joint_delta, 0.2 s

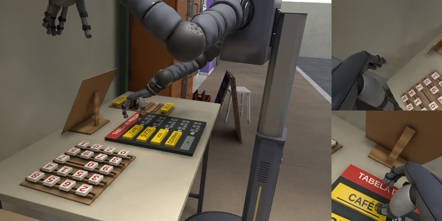R joints 45 -5 -91 78 4 -66 91, 449 209 928, 5 23 -97, 98 17 9, 44, tips 16 16 125, 24 75 126, 7 75 125, -10 40 66, -22 39 59. L joints 2 73 37 99 76 -92 -1, 436 556 1291, 0 0 -100, -100 0 0, 96, tips 15 12 123, 21 -106 124, 4 -106 125, -13 -107 122, -28 -104 102. Torso joints 880. Base. Camera -164 1169 1344, 40 -86 -32, -89 -44 6

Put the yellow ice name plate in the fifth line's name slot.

R503587507595510490490498t499501499m500499500r500500500l500500500 L500500497496500504497500 B500500500
